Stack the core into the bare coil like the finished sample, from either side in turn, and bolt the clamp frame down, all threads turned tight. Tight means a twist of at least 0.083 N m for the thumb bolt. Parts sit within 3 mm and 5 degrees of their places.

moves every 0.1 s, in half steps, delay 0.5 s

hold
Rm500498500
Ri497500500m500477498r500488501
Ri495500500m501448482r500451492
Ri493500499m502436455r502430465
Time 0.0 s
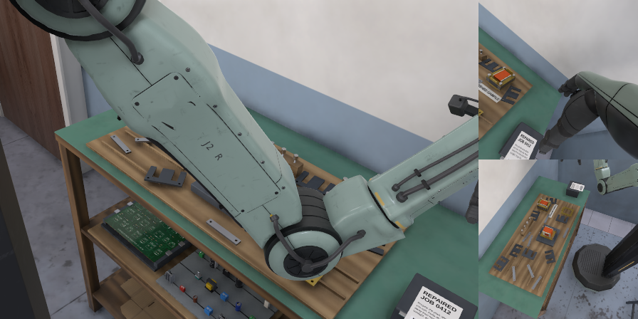C536 R609607386500600500560500580115t519487648i527625649m505626650r484626645e530605355

Rm502454450r503441438
Rm502481465r504473445
hold
Rm500498492r500500491
Ri500501500m500499494
R486504510500502500500t500503501i500497500
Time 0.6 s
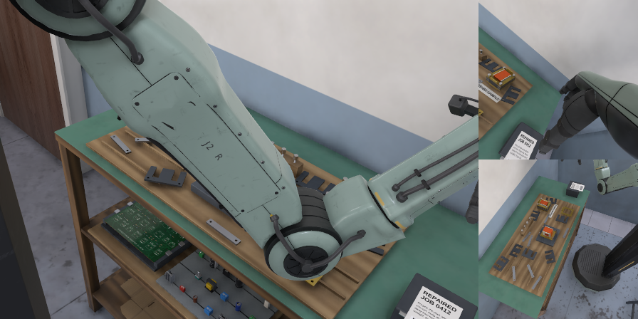C536 R609607386500600500560500580086t519487647i521622649m506562618r484562623e530605355

R468512525500504500500t500507501i500494500
R446520544501508502500t500510501i500491500
R429526559501510502500t500511500i500490500
R420530565502512501500t500510500i500495500
R417530566502512501500t500510500i500495500
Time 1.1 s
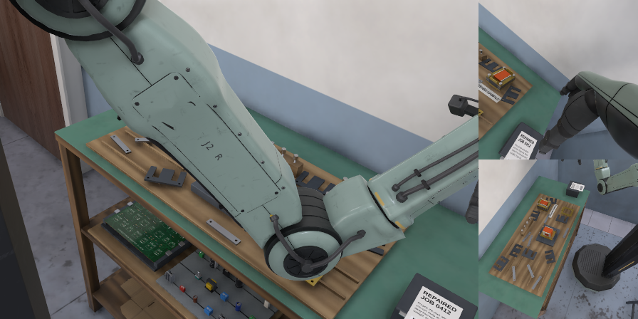C536 R609607386500600500560500580081t520487648i520621650m508552590r487548580e529605355

R418530564501512502500t500505500i500496500
R418530564501512502500t500504500
R418532564503510503500t500506500i500494500m500500499r500500499
R419532566503510503500t500501500i500499500m500501500r499500500
R419530566502512501500t500503500i500497500r499500500
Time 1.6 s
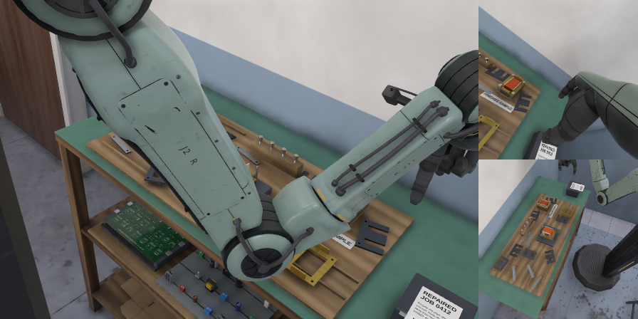C536 R591614401499600501568500574059t520502649i520608650m508552590r487548580e515613360

R417530566502512501500t500499500i500502500m500500501r500500501
R417530566502512501500
R418530564502512501500
R418530564503512503500
R419530566503510503500
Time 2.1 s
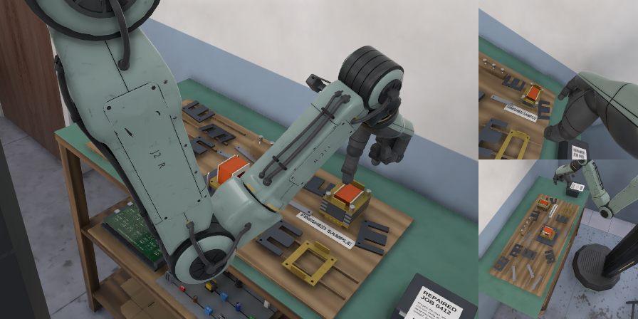C536 R569622419498600502576500565050t520509649i520603650m508553589r486548579e495621364

R419532566502510501500
R419532566502512501500
R418532564503512503500
R418530564503510503500
R419530566502510501500
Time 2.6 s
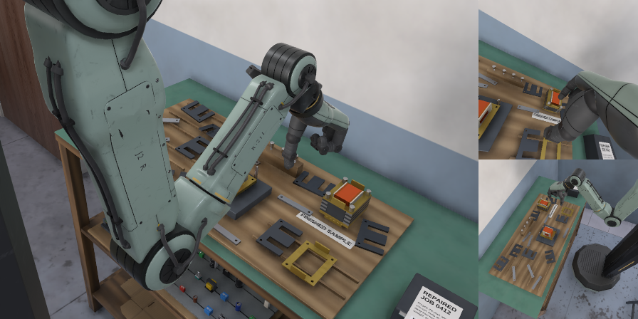C536 R546631438497600504583500556050t520509649i520604650m508552590r487548580e480623362

R419530566504512501500
R419530566504512501500
R417530566503512503500
R416530565503512503500
R418530564502510501500
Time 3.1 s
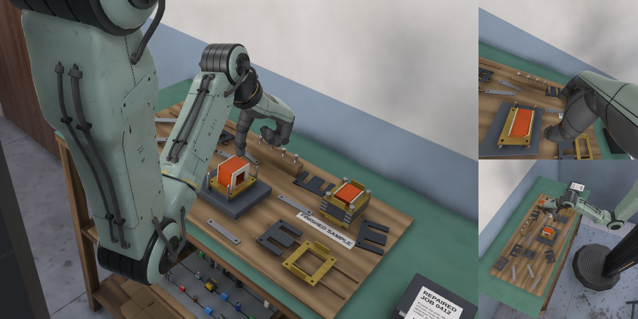C536 R523639457497600506589500546050t520509649i520604650m508552590r487548580e474624364

R419530566502510501500
R419528566503512503500
R418528564503512503500
R418530564502510501500
R419530566502510501500
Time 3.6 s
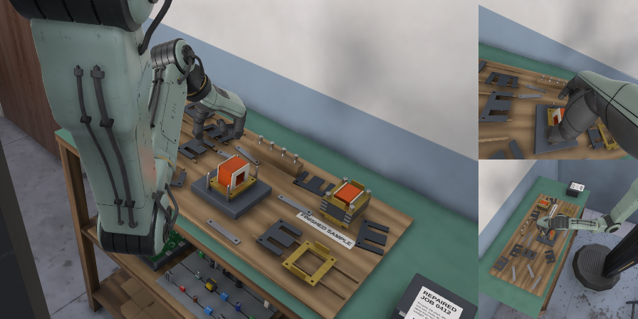C536 R500648476497600509594499535050t520509649i520604650m508552590r487548580e471622374

R419528566502512501500
R421526561502512501500
R430524555502510501500
R440520546502508501500
R457514533
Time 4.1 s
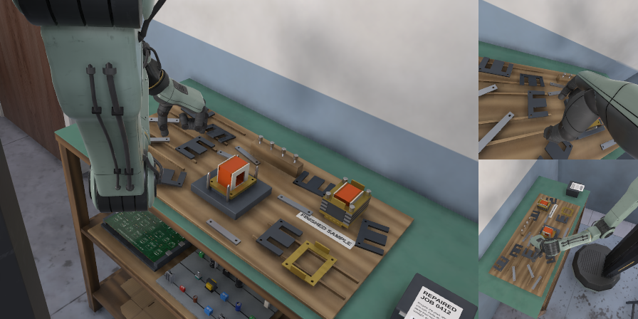C536 R477657494498599511597500524050t520509649i520604650m508552590r487548580e464617391

R474508520502502501500
R490504509
R499500502501500502500
hold
hold
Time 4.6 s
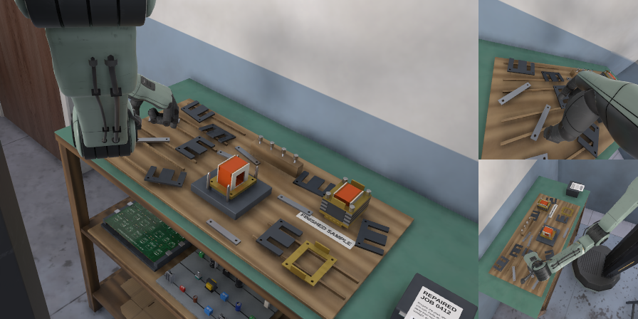C536 R458664510499599513599499514050t520509649i520604650m508552590r487548580e453604410

R503516497
R504532493
R506542492501498502500
R506542492
R505534495500498500500
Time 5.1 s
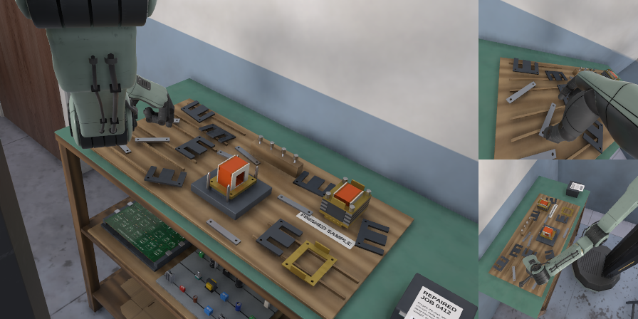C536 R456664512498599514599500513050t520509649i520604650m508552590r487548580e451601414

R503524497
R502516499
R499514498
R499514498i499500500
hold
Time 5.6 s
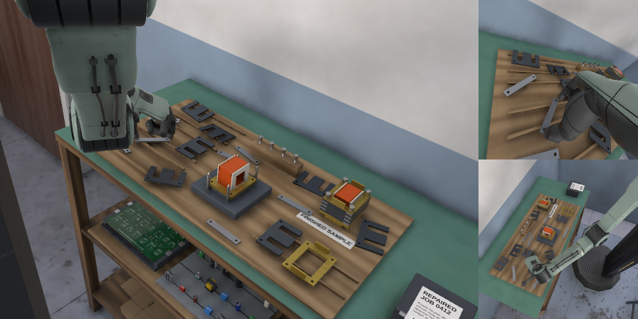C536 R457674510497599514599501514050t520509649i520604650m508552590r487548580e452603412

Rt499499500
Rt500499500i500499500
Rt500502500i500498500
Rt500505500i500494500
hold
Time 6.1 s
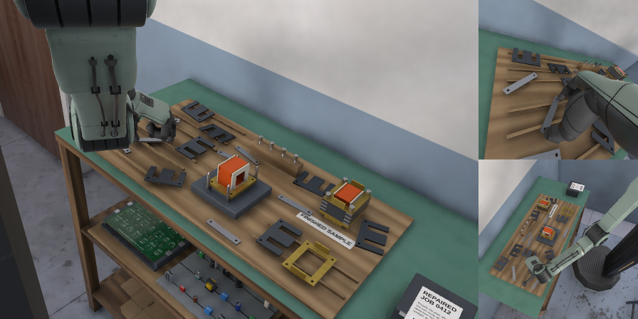C536 R457675510497599514599501514051t520508649i519605650m508552590r487548580e452602413

Rt500506500i500494500
Ri501494500
hold
Rt500506500i500493500
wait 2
Rt500501501i501493501
hold
Rt500501500
Rt500500499i500495500
R499516498
Rt500507500i501494500m500500499r500500499
Rt501519500i502483499m500500496r500500497
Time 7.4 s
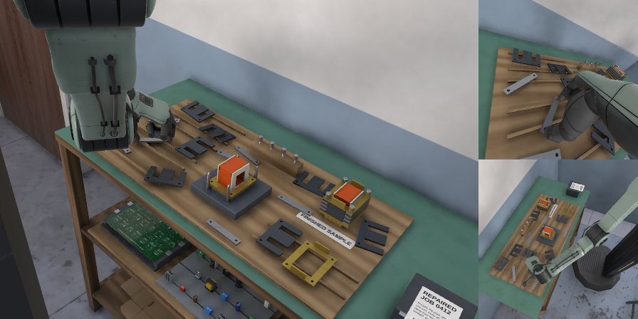C536 R457675510498599514599500514047t519510649i519600650m508552590r487548580e452602413

Rt502529497i504473496r500500496
Rt502532496i503470495m500500496r500500496
Rm500500496r500500496
Ri503470495m500500496r500500497
Rm500500496r500500497
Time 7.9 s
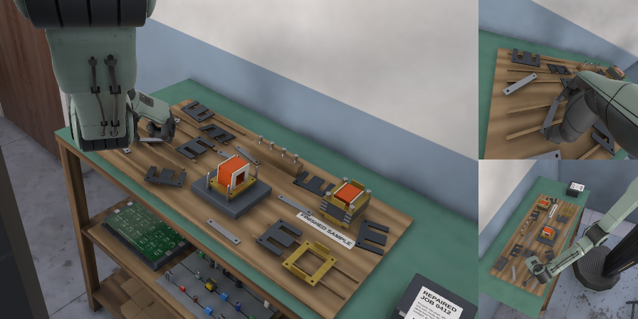C536 R457675510498599514599500514047t519509648i519598650m508552589r487548580e452602413

Rt502531496m500500496r500501497
hold
Rt502530496i504471495m500500497r500501497
R501512498m500501497r500501497
R501510498
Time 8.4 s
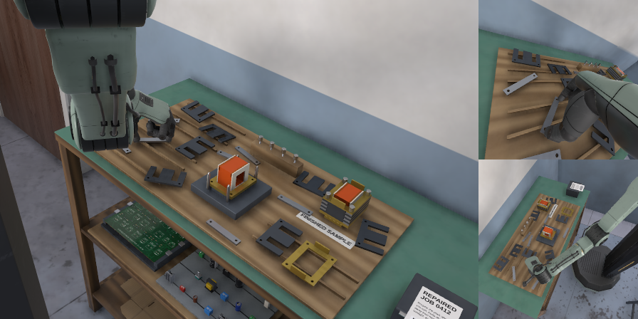C536 R457675510498599514599500515046t519510649i519598650m508553582r487548573e452602413

R499504498
R501494498i503472496m500501499r500502499
R503478495
R510464491501498502500
R525462479500492500500
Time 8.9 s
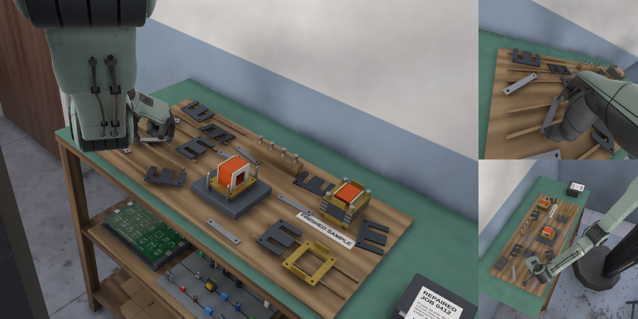C536 R457675510498599514599500514047t519510649i519598650m508553577r486550569e452602413

R539464469502488499500
R548468462502486501500
R558474455502484499500
R567478448502482499500
R573478441502480501500
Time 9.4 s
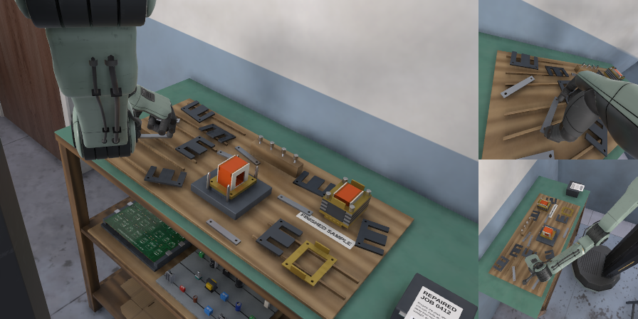C536 R459670509497599514599501516047t519510649i520598650m508554576r486552567e453605410

R580474435502478501500
R583472432504476501500
R585472431504476499500
R587474431502476499500
R587474432502476501500
